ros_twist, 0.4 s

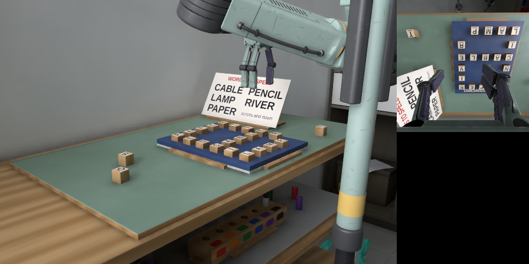R 524 87 183, 0 0 -100, -40 92 0, 80. Base. Camera -401 637 335, 89 -36 -27, -38 -93 -1

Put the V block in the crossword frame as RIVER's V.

finished: true
